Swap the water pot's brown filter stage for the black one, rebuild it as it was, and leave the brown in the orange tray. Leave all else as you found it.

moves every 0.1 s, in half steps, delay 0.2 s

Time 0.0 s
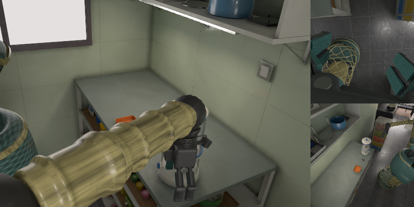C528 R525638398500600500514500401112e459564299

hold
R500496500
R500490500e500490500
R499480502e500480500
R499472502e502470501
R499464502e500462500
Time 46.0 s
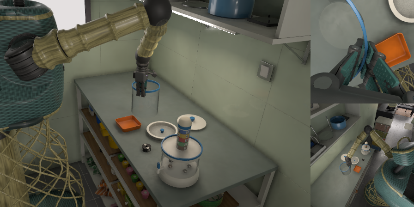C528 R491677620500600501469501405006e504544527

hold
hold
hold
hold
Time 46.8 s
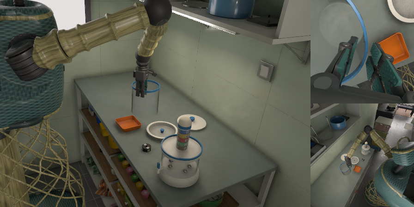C528 R491675620500600500469500405029e504544527

R516438459498514502540e489458443
R527452438500526500540e490462428
R534464420500532500540e492466416
R537470408500534500522e491470408
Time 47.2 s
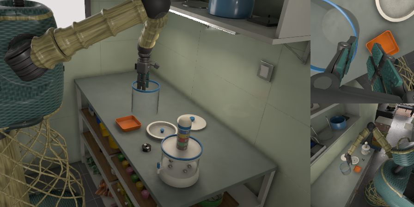C528 R494661614500600500463500407041e502536518

R539472406500534500500e487474407
R539472406498532500500e483476407
R537472406498532500500e479478407
R537472406498534500500e477480407
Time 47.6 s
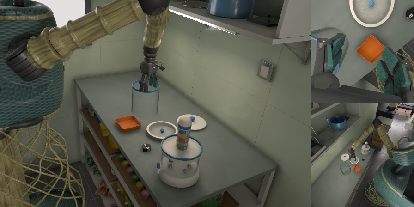C528 R502654594500600501441501419074e500529498

R539472406498534500500e475484409
R539472406498534500500e471486409
R539472406498534500500e467488412
R537472406498532500500e465490414
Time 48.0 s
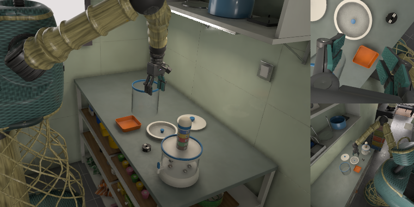C528 R510648574500600501423500437074e495525478

R539472406498532500500e463494414
R539472408498534500500e462496418
R539472408498534500500e460498420
R539472406498534500500e458500422
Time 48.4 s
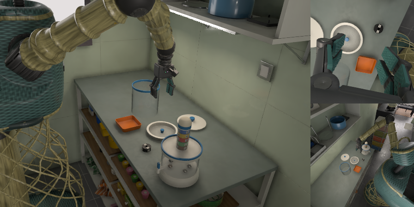C528 R518643553500600501409500458074e487524458

R539472406498534498500e458504426
R539474404498534498500e458506430
R539478404498532500500e458508434
R541482404498532500500e461512440
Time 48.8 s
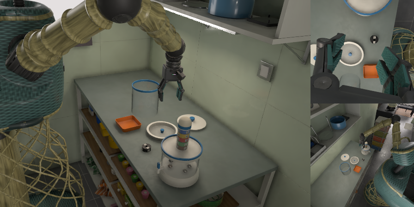C528 R526637533500600501402500482074e478524440

R541486406498534500500e463514444
R541490406498534498500e467516450
R536494416498530498500e472516457
R528498430498524500500e478514467
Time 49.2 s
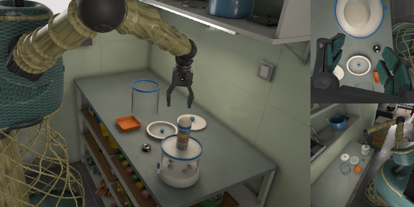C528 R535633512499600501400499507074e469528425

R520506455498516500500e489510483
R513512475498508498500e498506494
Re502502500
R500502500
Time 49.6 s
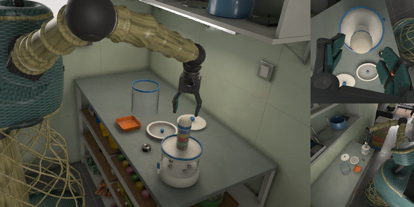C528 R540634499500600501403499523074e465531417

R498498502498500500500
hold
R498502502
R496516500
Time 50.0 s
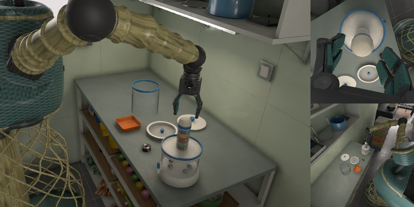C528 R541635498500600500403500523074e465532417

R494530498
R496546500e512518499
R498554500e516522501
R498546500
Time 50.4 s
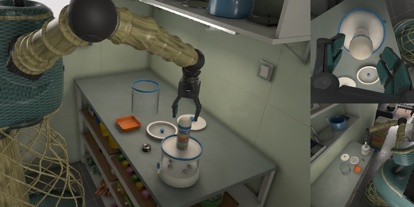C528 R540640498500600500403500523074e466532418

R498528500
R498512502
hold
hold
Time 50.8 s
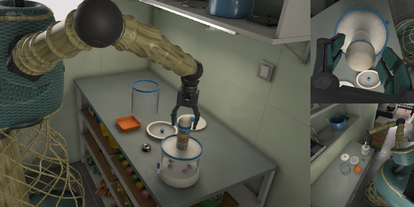C528 R540648498500600500403500523074e469535419

R500500500500500500460
R500500500500500500460
R498500502500500500460
R496500502500500500460
